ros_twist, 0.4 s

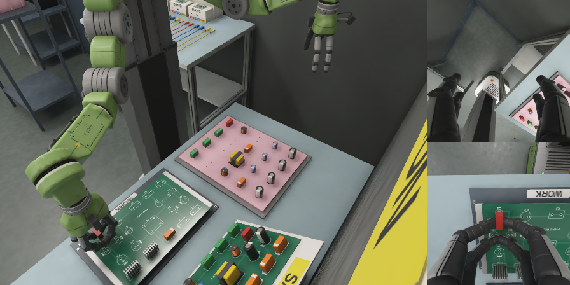R 389 -540 34, 0 0 -100, -6 100 0, 5, tips 18 -9 145, 18 12 146, -18 4 145, -18 -5 145. L 473 294 192, 0 0 -100, 64 -77 0, 126, tips 18 74 147, 18 -74 147, -18 -74 147, -18 74 147. Base. Camera 829 -576 682, -49 50 -71, 73 68 -3

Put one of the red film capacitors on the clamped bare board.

right_twist: {linear: {x: -0.001, y: -0.001, z: -0.018}, angular: {x: 0.00, y: 0.00, z: -0.04}}
right_gripper: {position: 0.000}
right_thumb: {thumb_x: 0.000, thumb_y: 0.000, thumb_z: 0.000}
right_index: {index_x: 0.000, index_y: -0.002, index_z: -0.004}
right_middle: {middle_x: 0.000, middle_y: 0.000, middle_z: 0.000}
right_ring: {ring_x: 0.000, ring_y: 0.000, ring_z: 0.000}
left_twist: {linear: {x: 0.000, y: 0.000, z: 0.000}, angular: {x: 0.00, y: 0.00, z: 0.00}}
left_gripper: {position: 0.126}
left_thumb: {thumb_x: 0.000, thumb_y: 0.000, thumb_z: 0.000}
left_index: {index_x: 0.000, index_y: 0.000, index_z: 0.000}
left_middle: {middle_x: 0.000, middle_y: 0.000, middle_z: 0.000}
left_ring: {ring_x: 0.000, ring_y: 0.000, ring_z: 0.000}
cmd_vel: {linear: {x: 0.000, y: 0.000}, angular: {z: 0.000}}
